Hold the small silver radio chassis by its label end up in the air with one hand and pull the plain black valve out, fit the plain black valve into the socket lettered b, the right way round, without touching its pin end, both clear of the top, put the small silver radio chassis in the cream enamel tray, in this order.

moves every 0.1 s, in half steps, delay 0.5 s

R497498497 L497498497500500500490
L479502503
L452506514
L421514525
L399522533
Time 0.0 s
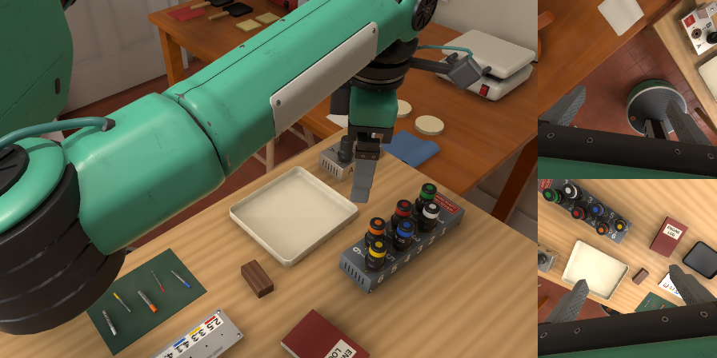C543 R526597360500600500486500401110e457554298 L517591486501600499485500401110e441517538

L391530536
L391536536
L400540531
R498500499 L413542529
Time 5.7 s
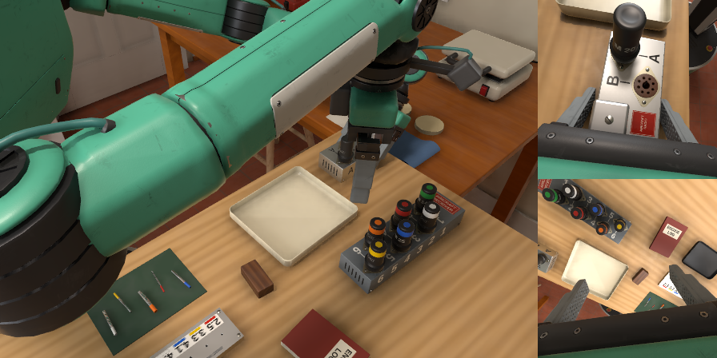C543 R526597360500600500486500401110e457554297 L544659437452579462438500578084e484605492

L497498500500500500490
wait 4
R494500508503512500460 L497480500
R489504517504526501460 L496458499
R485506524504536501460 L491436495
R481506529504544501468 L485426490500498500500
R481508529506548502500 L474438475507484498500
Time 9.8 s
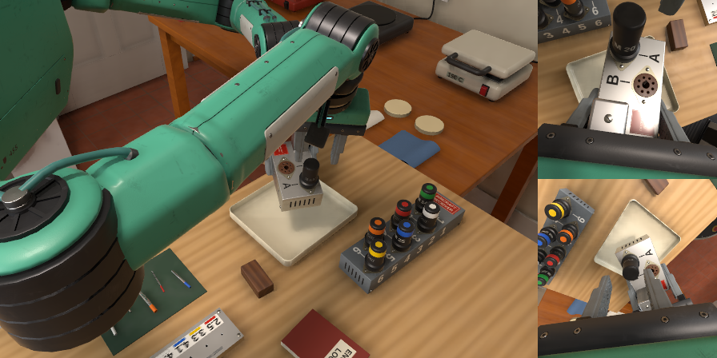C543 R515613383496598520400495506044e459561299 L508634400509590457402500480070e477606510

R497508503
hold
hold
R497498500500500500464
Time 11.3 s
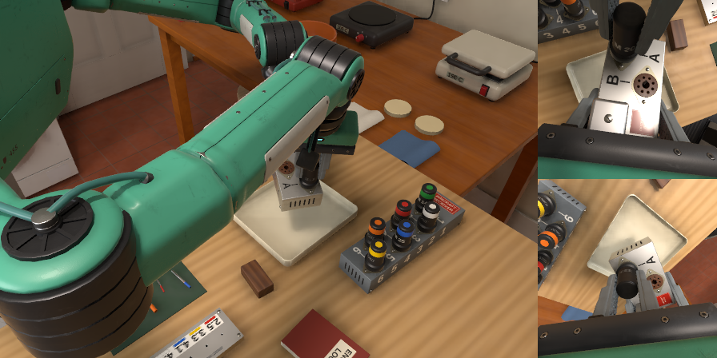C543 R513624386497598521400495506025e460567299 L508634400509590457402500480070e477606510

R495488496500500497500
R500488497497498513500e512492523
R501490498499500502500
R497488497502502486500
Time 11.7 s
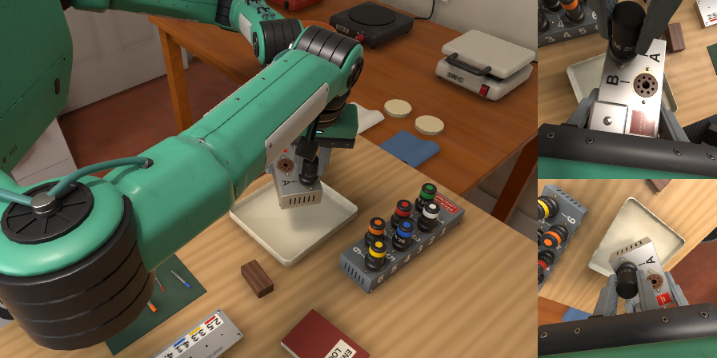C543 R513622386495599517400494506025e461565301 L508633399509589456402501480070e477606511

R495486496500500497500
R500486497497498513500
R501488498499500502500
R497490497502502486500
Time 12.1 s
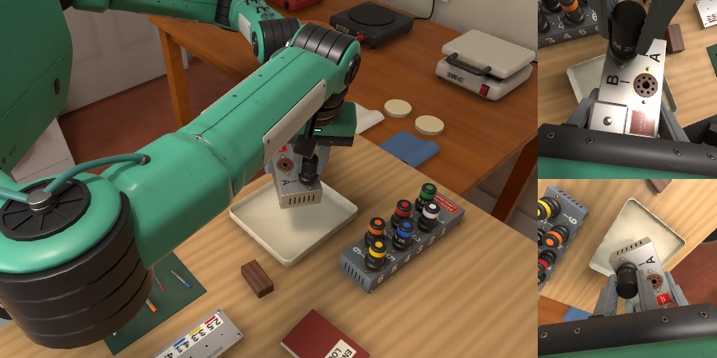C543 R513621386496599516400495506025e461563301 L507633399510589455402501481070e477606511

R495488496501500496500
R500486497497498513500
R501488498499500502500
R497488497502502486500
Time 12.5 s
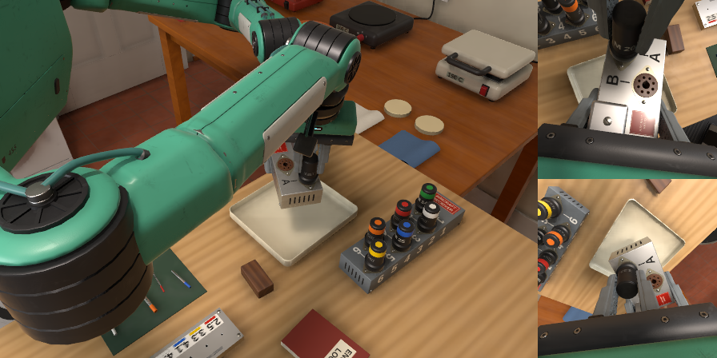C543 R513621386496599516400495506025e461563302 L507633399510589455402501481070e477606511

R495486496498500496500
R500486497495498512500
R501488498499500502500
R497488497502502486500
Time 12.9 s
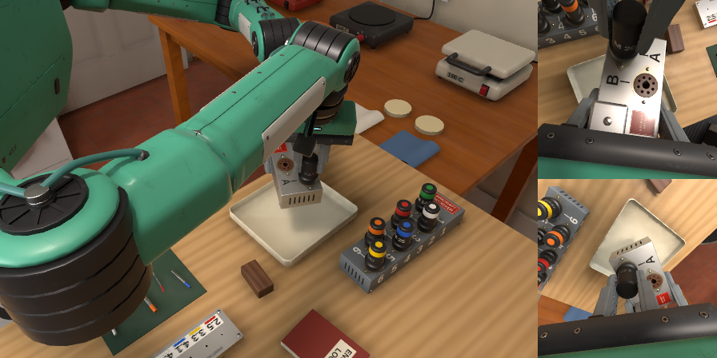C543 R513621386496599516400495506025e461563302 L507633399510589455402501481070e477606511

R497486495501502496500
R500486497497498513500
R501488498499500502500e502488507
R497488497502502486500e489486483
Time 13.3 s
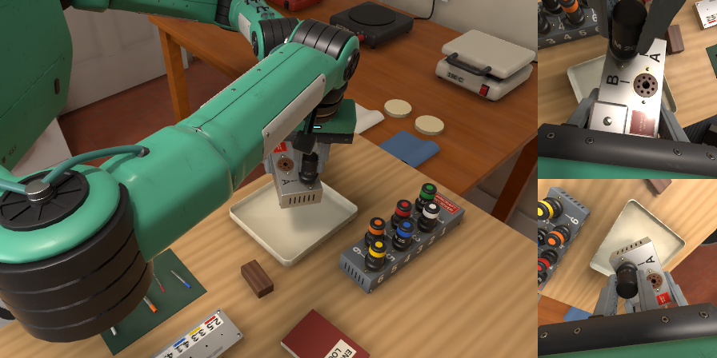C543 R513620386497599515400496506025e461562302 L507632399510589455402501481070e477606511

R495486496498500496500
R500486497495498512500
R501488498499500502500
R497490497503504484500
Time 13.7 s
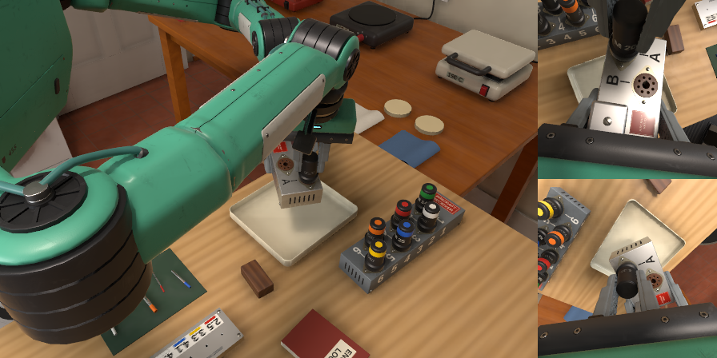C543 R513620386497599515400496506025e461562302 L507632399510589455402501481070e477606511

R494490495501502490500
R495494496499498504500
R499496502498498509500
hold
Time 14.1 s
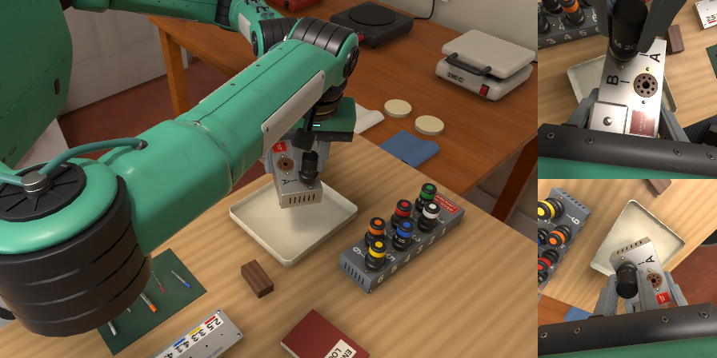C543 R513620386497599514400496505025e461561302 L507633399510589455402501481070e477606511

hold
hold
R497498497500530503500
R498498499499562507500
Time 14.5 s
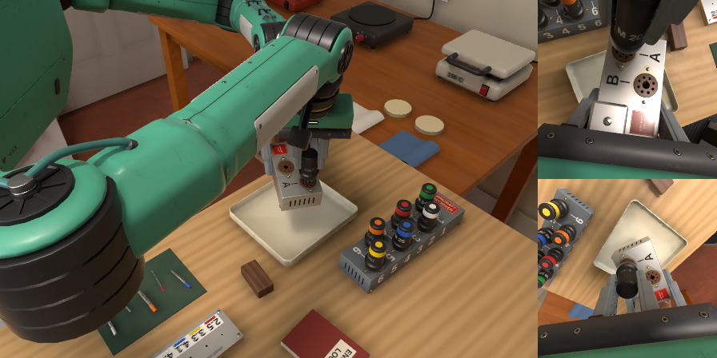C543 R513618385501599515400500506025e460560300 L507634400509590458402500480070e477606510

R498498499501580511500
R498498499501590514500e499488502
R497498497500596516500
R497498500498596514500
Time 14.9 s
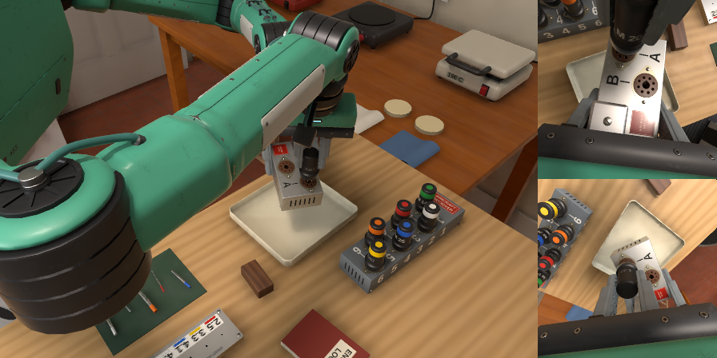C543 R513618386499599514400498506025e460560301 L508634400509590457402500480070e477606510

R496498502498596514500
R493496502500598516500
R489496504500598516500e499482504
R486496507500596516500e499478507
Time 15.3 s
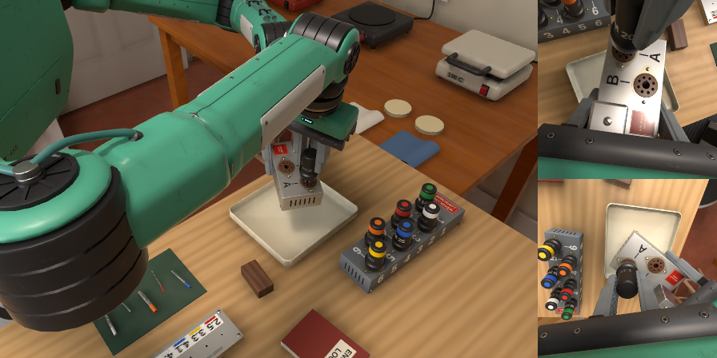C543 R513618385499599514420490559025e460558301 L508634400509590457402500480070e477606510

R484496510499596517500
R481496513499596517500
R481496513497596516500
R480494514497596516500
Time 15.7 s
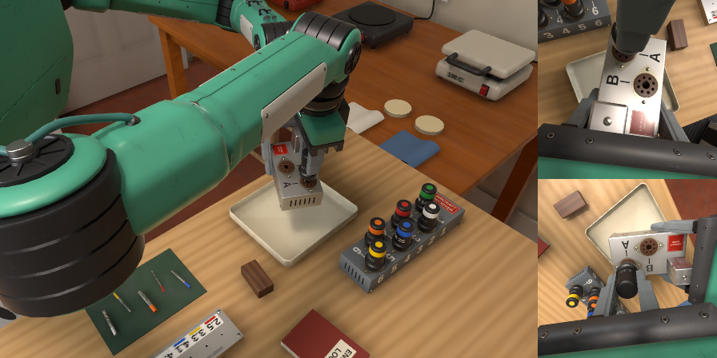C543 R512618386498599515483485597025e460555302 L508634400509590457402500480070e477606510

R479496516499598517500
R480496514499594517500e498474512
R481496513498580514500
R485494511498562512500
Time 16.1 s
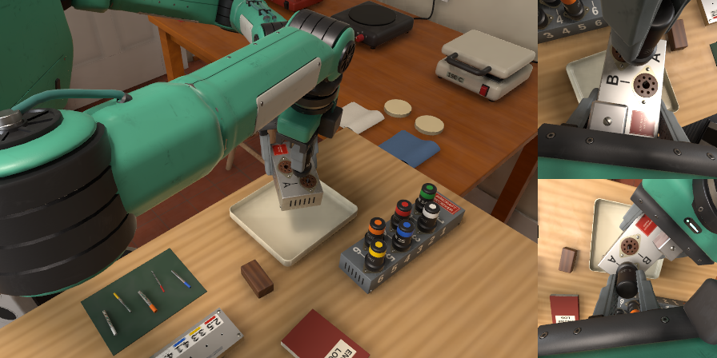C543 R509618388496599516555489583025e459550303 L508634400509590457402500480070e477606510

R490498505499534507500
R496498502
R497498500500502500500
hold
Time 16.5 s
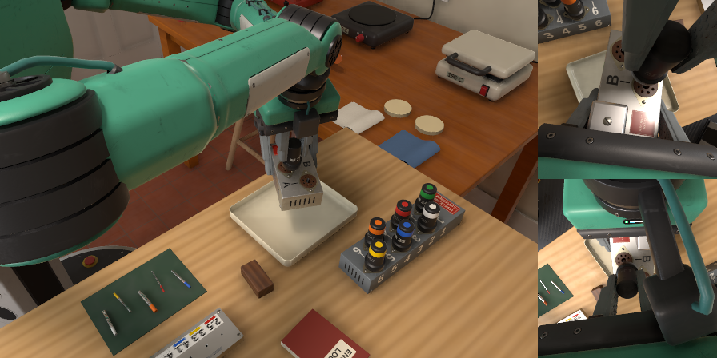C543 R505617391495598517597500524025e459544305 L508634400509590457402500480070e477606510

hold
R500500500501500498500
R502504501503500497500
R499504502
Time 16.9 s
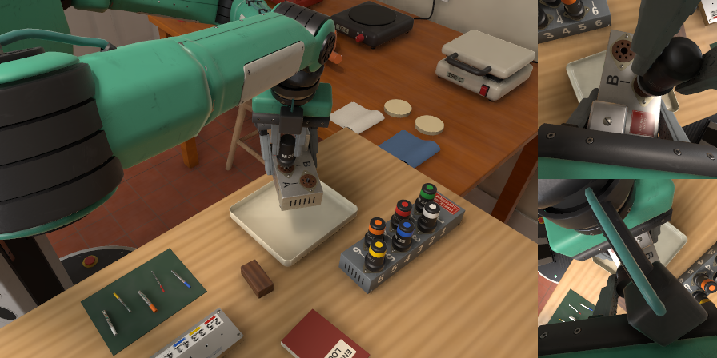C543 R504617393495598517600506495025e458542306 L508634400509590457402500480070e477606510

R499504502
R499504502
R497506500
R496510502
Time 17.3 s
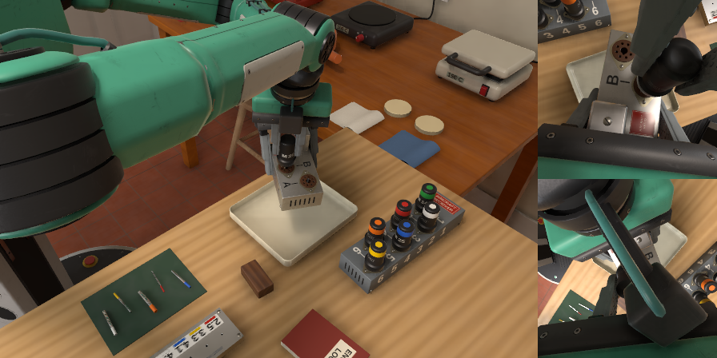C543 R504617393495598518600506494025e458542306 L508634400509590457402500480070e477606510

R496512502
hold
R497506500
hold
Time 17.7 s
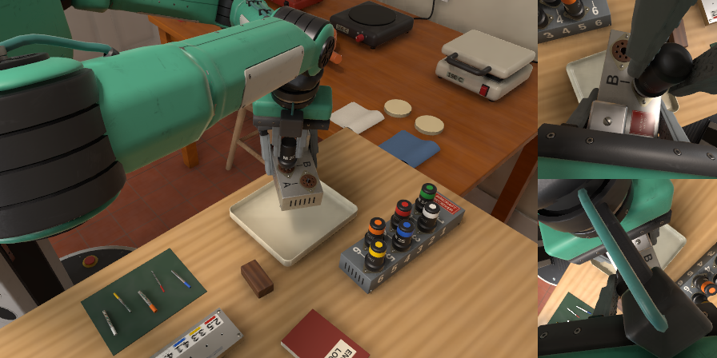C543 R504619393496598518600505494025e459542306 L508634400509590457402500480070e477606510

hold
R495512503504502493500
R493518505508504491500
R497518503505500504500
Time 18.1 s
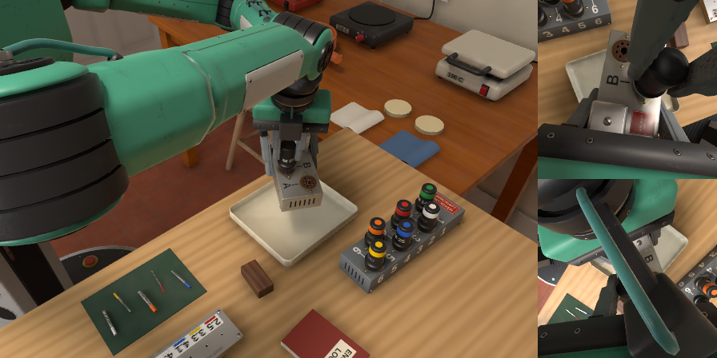C543 R504620393496598518600505495025e459543306 L508635400509590458402500480070e477606510

R502516504500496518500
R499514504502500504500
R493512505504506483500
R492510504501502496500
R497510503500498516500
